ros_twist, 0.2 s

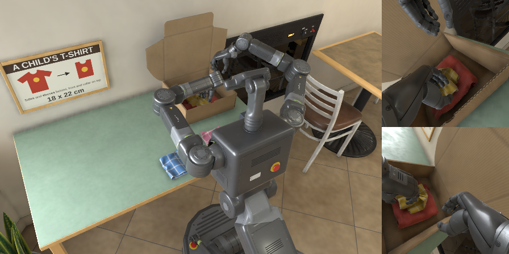R 599 -238 187, 0 0 -100, 79 61 0, 31, tips 15 24 125, 21 70 125, 4 70 125, -12 71 122, -27 73 110. L 527 -130 86, -1 0 -100, -98 22 1, 27, tips 15 -26 124, 21 -68 125, 4 -68 125, -13 -68 122, -27 -71 109. Base. Camera -522 639 1157, 59 -38 -71, -50 -87 4

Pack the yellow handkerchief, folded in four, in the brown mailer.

right_twist: {linear: {x: 0.000, y: 0.000, z: 0.000}, angular: {x: 0.00, y: 0.00, z: 0.00}}
right_gripper: {position: 0.031}
right_thumb: {thumb_x: 0.000, thumb_y: 0.000, thumb_z: 0.000}
right_index: {index_x: 0.000, index_y: 0.000, index_z: 0.000}
right_middle: {middle_x: 0.000, middle_y: 0.000, middle_z: 0.000}
right_ring: {ring_x: 0.000, ring_y: 0.000, ring_z: 0.000}
right_little: {little_x: 0.000, little_y: 0.000, little_z: 0.000}
left_twist: {linear: {x: 0.000, y: -0.006, z: -0.058}, angular: {x: 0.00, y: 0.00, z: 0.03}}
left_gripper: {position: 0.028}
left_thumb: {thumb_x: 0.000, thumb_y: 0.000, thumb_z: 0.000}
left_index: {index_x: 0.000, index_y: 0.000, index_z: 0.000}
left_middle: {middle_x: 0.000, middle_y: 0.000, middle_z: 0.000}
left_ring: {ring_x: 0.000, ring_y: 0.000, ring_z: 0.000}
left_little: {little_x: 0.000, little_y: 0.000, little_z: 0.000}
cmd_vel: {linear: {x: 0.000, y: 0.000}, angular: {z: 0.00}}
